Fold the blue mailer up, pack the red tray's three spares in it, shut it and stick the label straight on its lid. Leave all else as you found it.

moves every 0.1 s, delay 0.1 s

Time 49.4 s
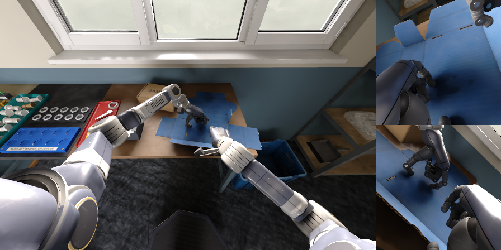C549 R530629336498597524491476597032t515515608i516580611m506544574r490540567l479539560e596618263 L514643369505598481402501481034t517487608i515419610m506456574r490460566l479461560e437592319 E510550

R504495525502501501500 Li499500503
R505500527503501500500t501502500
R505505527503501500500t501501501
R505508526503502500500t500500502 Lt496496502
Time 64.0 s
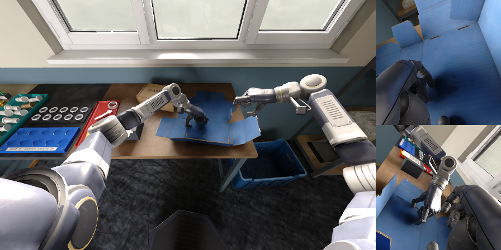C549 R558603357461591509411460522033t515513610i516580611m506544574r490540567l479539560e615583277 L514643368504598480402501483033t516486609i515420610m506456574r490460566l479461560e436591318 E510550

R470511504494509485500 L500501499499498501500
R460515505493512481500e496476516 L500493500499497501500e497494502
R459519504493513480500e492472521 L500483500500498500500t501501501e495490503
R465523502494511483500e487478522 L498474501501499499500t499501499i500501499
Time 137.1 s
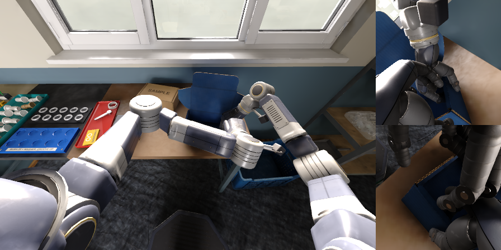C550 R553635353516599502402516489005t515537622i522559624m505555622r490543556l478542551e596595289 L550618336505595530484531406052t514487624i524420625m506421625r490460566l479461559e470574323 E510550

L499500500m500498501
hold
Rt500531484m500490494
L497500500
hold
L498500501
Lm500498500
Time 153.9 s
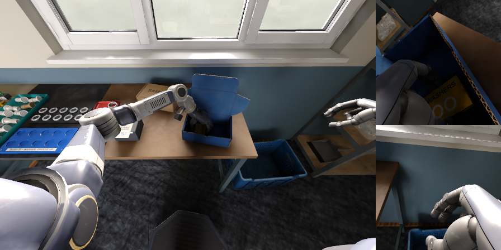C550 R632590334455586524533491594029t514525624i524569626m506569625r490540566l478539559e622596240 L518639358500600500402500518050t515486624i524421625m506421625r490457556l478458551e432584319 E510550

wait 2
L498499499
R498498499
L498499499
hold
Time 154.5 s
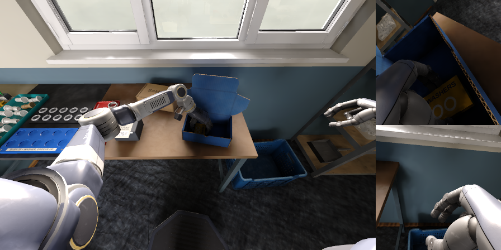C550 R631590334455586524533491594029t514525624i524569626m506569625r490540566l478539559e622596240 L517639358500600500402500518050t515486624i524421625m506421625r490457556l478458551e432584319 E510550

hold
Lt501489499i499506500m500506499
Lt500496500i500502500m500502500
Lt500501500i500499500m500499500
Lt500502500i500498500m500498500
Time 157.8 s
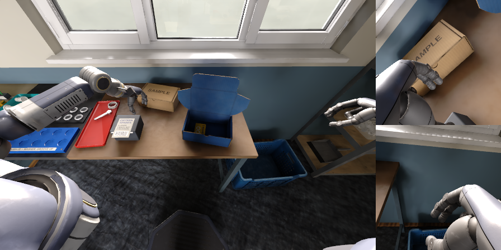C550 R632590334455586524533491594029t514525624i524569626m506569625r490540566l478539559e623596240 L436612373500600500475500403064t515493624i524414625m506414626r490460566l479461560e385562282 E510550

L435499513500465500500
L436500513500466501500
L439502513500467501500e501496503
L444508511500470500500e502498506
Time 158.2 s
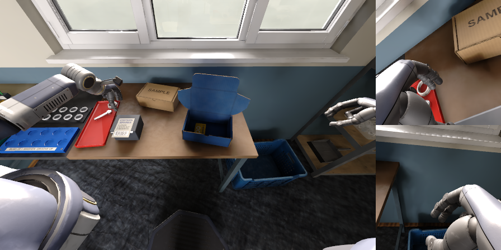C550 R632589334455586524533491594029t514525624i524569626m506569625r490540566l478539559e623596241 L408612378500600499526499403064t515493624i524414625m506414626r490460566l479461560e384559280 E510550

L449513510500472500500e504502509
Re500502501 L454518509500475501500e506507512
L459519509500478501500e507508514
L469516506500483501500
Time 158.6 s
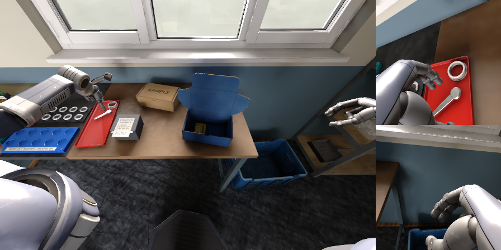C550 R632589334455586524533491594029t514525624i524569626m506569625r490540566l478539559e623596241 L387619383500600499560499420064t515493624i524414625m506414626r490460566l479461560e386561284 E510550

L480512503501489501500
L491505501501495501500
hold
L501499499500500500500
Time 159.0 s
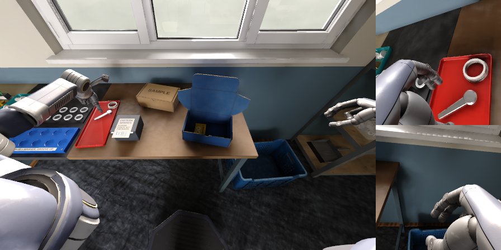C550 R632590334455586524533491594029t514525624i524569626m506569625r490540566l478539559e623596240 L382623384500600500568500427064t515493624i524414625m506414626r490460566l479461560e387563286 E510550

hold
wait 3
R501500499 L501500499
hold
hold
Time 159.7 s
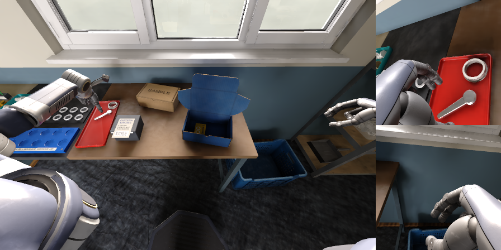C550 R632590334455586524533491594029t514525624i524569626m506569625r490540566l478539559e623596241 L382623384500600500568500427064t515493624i524414625m506414626r490460566l479461560e387563286 E510550

hold
L500501499500499500500t500491500i500508500m500509500
L500504499t500498500i500501500m500501500
L499508500500498500500t501493500i500503500m500503499r500500499l500499499
L499510500500497500500t500496500i500505500m500506500r499500500l500499500
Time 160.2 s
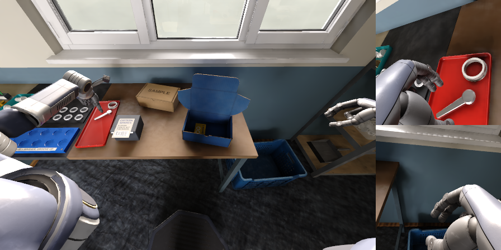C550 R632590334455586524533491594029t514525624i524569626m506569625r490540566l478539559e623596241 L382625384500600500569500428057t515488624i524417626m506417625r490460566l479461559e387564286 E510550

L499512500500497500500i500505500m500505500
L499512500500497500500t500496500i500505500m500505500l500500501
L499512499501497500500t500496500i500504500m500503500
L499512499501497500500i500502500r501500500l501500500
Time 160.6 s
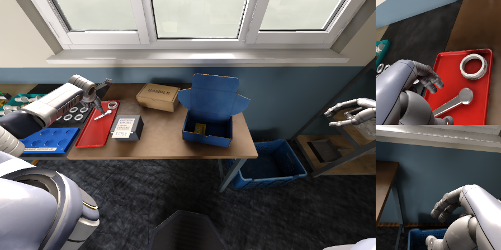C550 R632590334455586524533491594029t514525624i524569626m506569625r490540566l478539559e623596240 L381631384500600500573500432043t515482624i524424626m506424625r489460566l478461560e388567288 E510550

L499512499500498500500t500492499i500505499m500506499r501500497l501500498e503503504
L500512500500498500500t500499500i500502500m500501500r501500500l501500500
L500512500i500501500
L501512499r500500501
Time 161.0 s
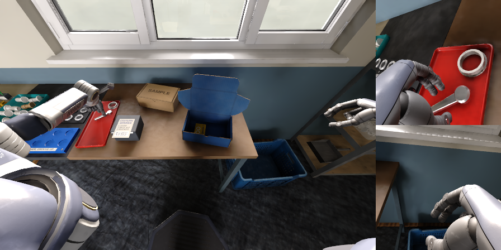C550 R632590334455586524533491594029t514525624i524569626m506569625r490540566l478539559e623596240 L381637384500600500575500433039t515480624i524426625m506426625r491460566l479461560e389570289 E510550

L500509499
L500506499
hold
hold
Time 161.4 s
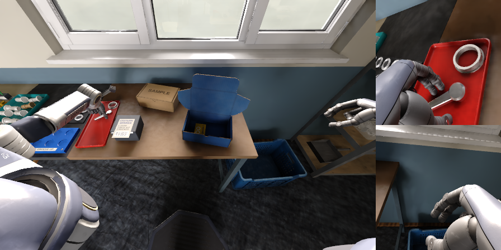C550 R632590334455586524533491594029t514525624i524569626m506569625r490540566l478539559e623596240 L381639384500600500575500433040t515481624i524426625m506426625r490460566l479461560e390572289 E510550

hold
Lt500495500i500505500m500505500
hold
Lt500495500i500505500m500505500
Lt500496500i500505500m500505500
Lt500496500i500505500m500505500
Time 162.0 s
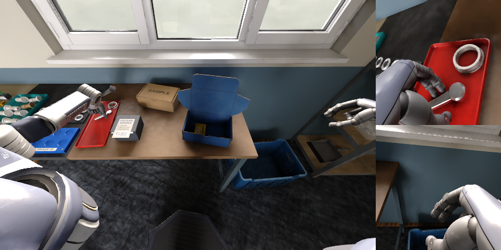C550 R632590334455586524533491594029t514525624i524569626m506569625r490540566l478539559e623596240 L381639384500600500575500433030t515476624i524431625m506431625r490460566l479461560e390571289 E510550

Lt500496500i500505500m500505500
Lt500495500i500505500m500505500
Lt500495500i500505500m500505500
Lt500496500i500505500m500505500
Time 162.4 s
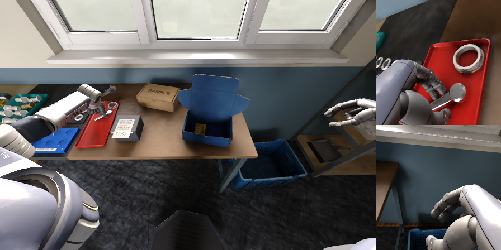C550 R632590334455586524533491594029t514525624i524569626m506569625r490540566l478539559e623596240 L381639384500600500575500433019t515471624i524437625m506437626r490460566l479461560e390571289 E510550

Lt500495500i500505500m500506500
Lt499500500i500506500m500506500
Lt500496499i500502499m500502499
L500500499t501490497i499503498m500503497r500500498l500500498
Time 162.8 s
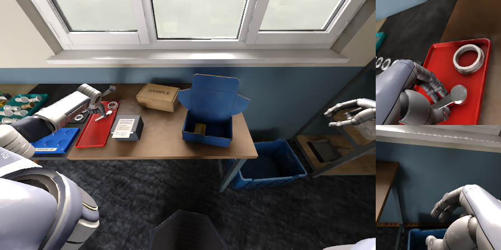C550 R632590334455586524533491594029t514525624i524569626m506569625r490540566l478539559e623596240 L381639384500600500575500433013t515470625i524442626m506442626r490460566l479461560e390571289 E510550

Lt502483495i499504498m500504497r500500497
Li498506498m500506497l500500497
Lm499507497r500500497
Li498508497r500500497l501500498
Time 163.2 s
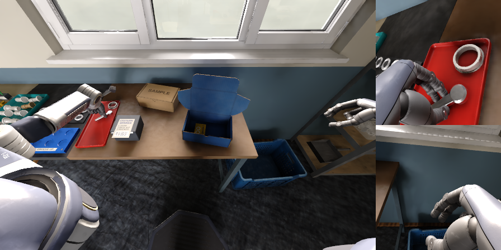C550 R632590334455586524533491594029t514525624i524569626m506569625r490540566l478539559e623596240 L381639384500600500575500433011t515467624i524441625m507441625r491460563l479461557e390571289 E510550

Ll501499498
Lr499500497l501499498
hold
Lt501485495r500500497l500500498
hold
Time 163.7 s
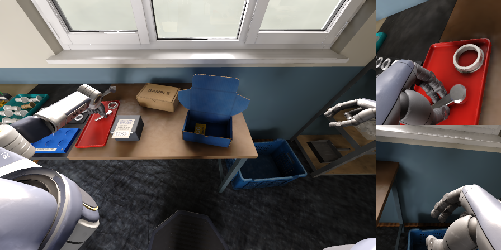C550 R632590334455586524533491594029t514525624i524569626m506569625r490540566l478539559e623596240 L381639384500600500575500433011t515467624i523441625m506442625r490460559l479460554e390571289 E510550

Lr500499498l500500498
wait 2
L500496499r500499499l500499499
L500491499
L499481499
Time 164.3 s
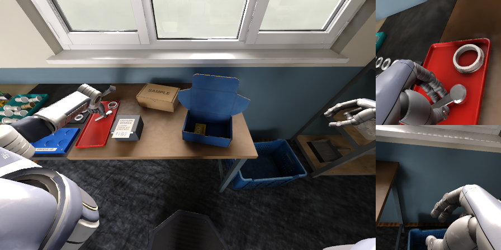C550 R632590334455586524533491594029t514525624i524569626m506569625r490540566l478539559e623596240 L381638384500600500574500433011t515467624i523441625m506442625r490458557l478459552e390571289 E510550

L500472499r499499499l500499499e498485501
L503465498500502500500e497481500
L508461497500504500500e496481496
L520465495500510499500e495482494
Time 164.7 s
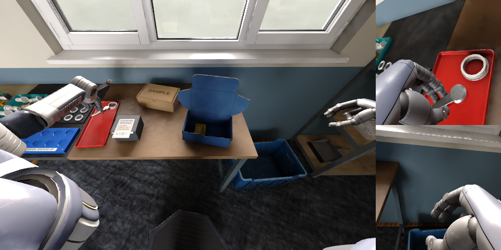C550 R632590334455586524533491594029t514525624i524569626m506569625r490540566l478539559e623596240 L382626384500600500573500432011t515467624i523441625m506441625r490458556l478458551e388564287 E510550

L533471492500516499500
L544478490500522500500
L549483489500525500500
L554489487500527500500e497497493
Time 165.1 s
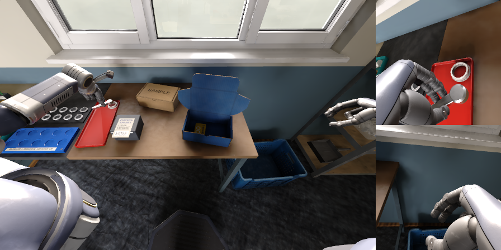C550 R632590334455586524533491594029t514525624i524569626m506569625r490540566l478539559e623596241 L398614381500600500553500415011t515467624i523441625m506442625r490458556l478458551e385559283 E510550

L557493487500528500500e499498498
L559497487500529499500e500501501
L560500487500530499500t500486496i499507498r500499500e501504504
L560501486500530499500e503505507
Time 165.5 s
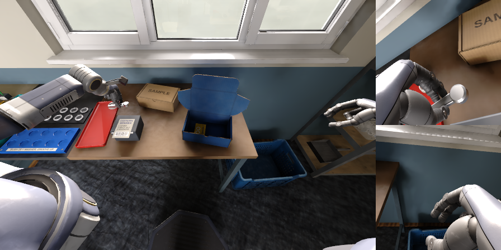C550 R632591334455586524533491594029t514525624i524569626m506569625r490540566l478539559e623596241 L423612376500600500513500401011t515467624i523441625m506442625r490458556l478458551e385560282 E510550

L561500486500530500500e505506511
L561500486500530500500e509507517
L560501487499530499500e511506520
L558501487500530499500e514508522
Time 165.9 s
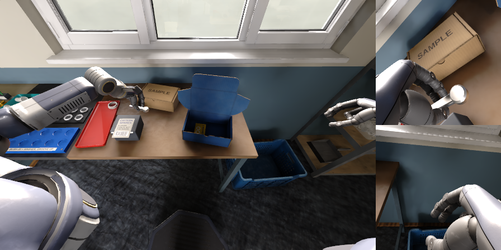C550 R632590334455586524533491594029t514525624i524569626m506569625r490540566l478539559e623596241 L449612371500600500468500405011t515467624i523441625m506441625r490457556l478458551e388561289 E510550

L557501488500529500500e517509525
L557501488500528500500e521509528
L556501488500528500500e524509529
L555500489500528499500e527508529
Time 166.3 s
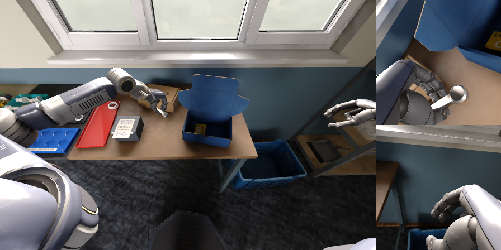C550 R632590334456586524533491594029t514525624i524569626m506569625r490540566l478539559e622596240 L478613365499600500427500432011t515467624i523441625m506441625r490457556l478458551e397565300 E510550

L555501489500527499500e532508530
L554501490500527500500e535508529
L552502490500526500500e539508528
L552502490500526499500e541508525
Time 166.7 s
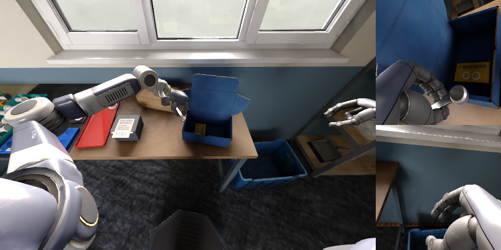C550 R632590334455586524533491594029t514525624i524569626m506569625r490540566l478539559e623596240 L499614362500600500407499462011t515467624i523441625m506441625r490457556l478458551e412568313 E510550

L552502490500526499500e547507524
L550503491501525500500e550507521
L546505492501523500500e550505517
L537510493500519500500
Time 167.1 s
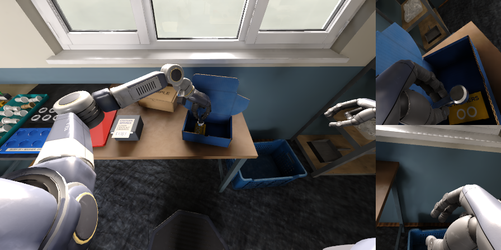C550 R632590334455586524533491594029t514525624i524569626m506569625r490540566l478539559e622596240 L522615359500600500400500500011t515467624i523441625m506441625r490457556l478458551e432570323 E510550

L527516494500514499500
L514524496501508499500
L505530498
L500532499
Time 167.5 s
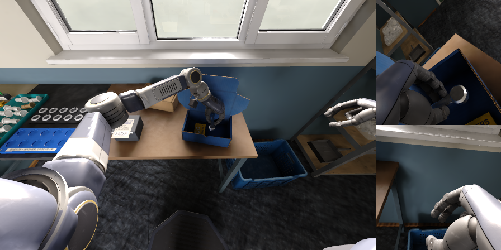C550 R632590334455586524533491594029t514525624i524569626m506569625r490540566l478539559e622596240 L532626357500600500402500518011t515467624i523441625m506441625r490457556l478458551e442576324 E510550

L499530500500500500500e504514497
L499524500e504509498
L499518499
L499511499
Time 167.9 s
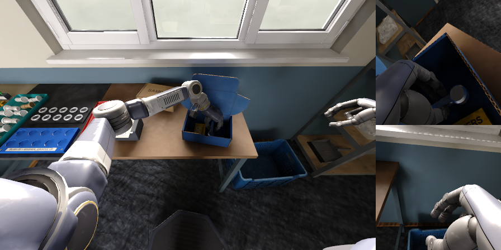C550 R632590334455586524533491594029t514525624i524569626m506569625r490540566l478539559e622596240 L532636357500600500402500518011t515467624i523441625m506441625r490457556l478458551e443581322 E510550

L499506499
hold
L499500499
hold
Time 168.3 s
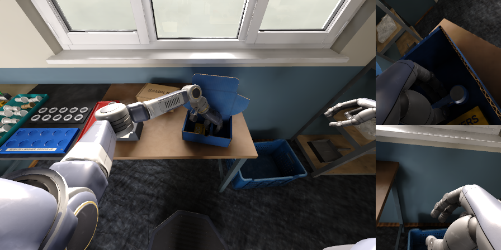C550 R632590334455586524533491594029t514525624i524569626m506569625r490540566l478539559e622596240 L532639357500600500402500518011t515467624i523441625m506441625r490457556l478458551e443582322 E510550

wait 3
L498499499
R498498499
L498499499
hold
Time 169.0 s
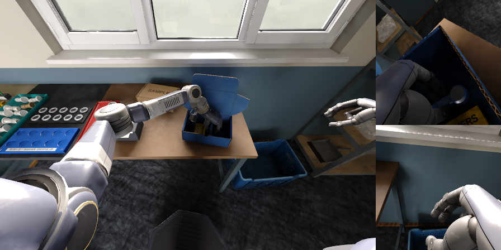C550 R631590334455586524533491594029t514525624i524569626m506569625r490540566l478539559e622596240 L532639357500600500402500518011t515467624i523441625m506441625r490457556l478458551e443582322 E510550

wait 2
Lt501493498i500504499m500503499
Lt500501500i500501500m500501500
Lt500502500i500498500m500499500
Lt500502500i499497500m500497500
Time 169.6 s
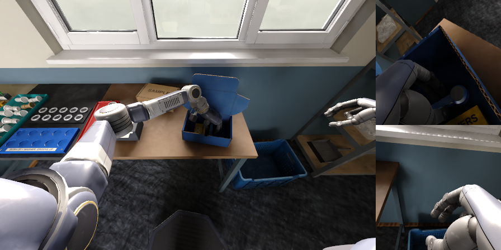C550 R631590334455586524533491594029t514525624i524569626m506569625r490540566l478539559e622596240 L532639357500600500402500518014t515470625i524441626m506441626r490457556l478458551e443582322 E510550

Lt500503500i500496500m500496500
Lt500507500i500492500m500491500r500501502l500501501
Lt500514500i500484500m500484500r500503503l501503503
Lt500517500i500481500m500481500r500501505l500501504
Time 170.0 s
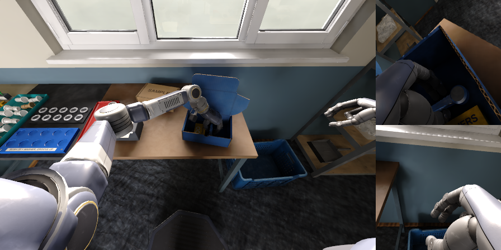C550 R631590334455586524533491594029t514525624i524569626m506569625r490540566l478539559e622596240 L532639357500600500402500518036t515479625i523428626m506428626r490459558l478460553e443582322 E510550

Lr500501503l501502504
Lr500500502l501501506
Lr500499504
Lr500499504
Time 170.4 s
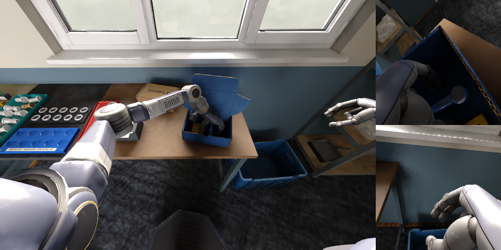C550 R631590334455586524533491594029t514525624i524569626m506569625r490540566l478539559e622596240 L532639357500600500402500518056t514489625i523418626m506418626r490459562l479461558e443582322 E510550

hold
Lr500500502
L499497500r500501501
L499493499
